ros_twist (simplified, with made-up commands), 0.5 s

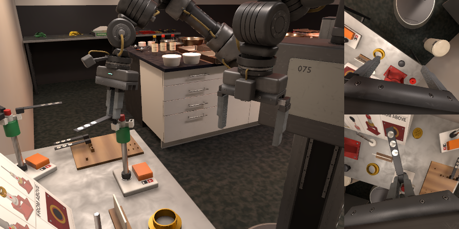R 526 -421 247, 24 2 -97, 11 -99 0, 13. L 452 -70 281, 0 0 -100, 0 100 0, 110. Base. Camera 927 132 522, -70 -60 -39, -65 76 0

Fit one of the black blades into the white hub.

right_twist: {linear: {x: 0.001, y: -0.001, z: -0.026}, angular: {x: 0.00, y: 0.00, z: 0.00}}
right_gripper: {position: 0.000}
left_twist: {linear: {x: 0.000, y: 0.000, z: 0.000}, angular: {x: 0.00, y: 0.00, z: 0.00}}
left_gripper: {position: 0.110}
cmd_vel: {linear: {x: 0.000, y: 0.000}, angular: {z: 0.000}}
